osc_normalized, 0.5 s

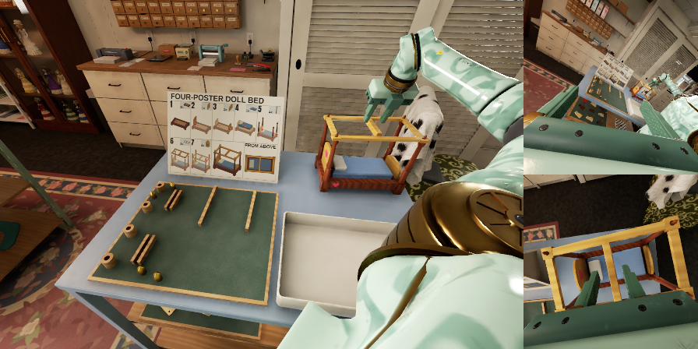R 291 -758 246, 23 -27 -93, -77 -63 -1, 40. L 353 404 369, 49 -86 -14, -78 -51 35, 110. Base. Head -48 40. Camera 130 -64 544, 51 -57 -64, -74 -67 0

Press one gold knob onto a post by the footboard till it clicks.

[0.141, 0.519, 0.263, -0.006, -0.006, 0.141, 0.27, 0.000, 0.000, 0.000, 0.000, 0.000, 0.000, -1.00, 0.000, 0.000, 0.000, 0.000, 0.000]
